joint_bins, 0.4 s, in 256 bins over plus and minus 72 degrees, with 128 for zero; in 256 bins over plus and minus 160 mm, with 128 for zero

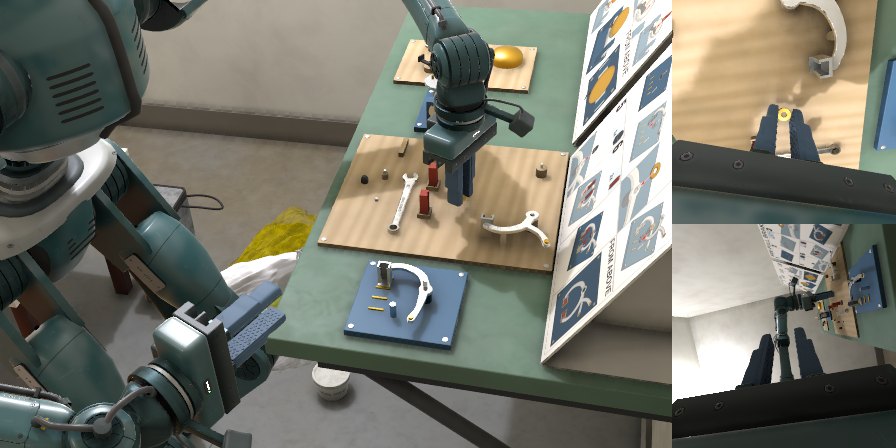R joints 78 72 -93 92 6 58 -18, 487 -231 994, 22 97 1, 0 1 -100, 25. L joints 89 41 -101 88 90 -78 -145, 514 216 820, 1 -1 -100, -21 -98 1, 15. Torso joints 321. Base. Camera 892 -768 1641, -39 66 -64, 89 45 -8

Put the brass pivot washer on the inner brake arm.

128 128 128 128 128 128 128 59 132 106 130 118 133 123 154 29 128 128 128 128
